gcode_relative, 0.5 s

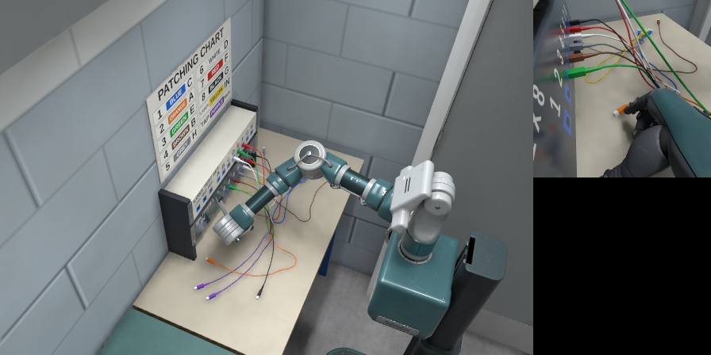R 618 -166 43, 55 -28 -78, -53 -84 -8, 63, tips 15 -7 125, 15 100 125, 6 43 74, -10 41 66, -21 39 60. Base. Camera 146 774 1345, 25 -65 -72, -92 -39 4

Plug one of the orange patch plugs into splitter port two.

G91 G1 X2.1 Y-10.1 Z-4.3 A0.0 B0.0 C0.0 S62.9
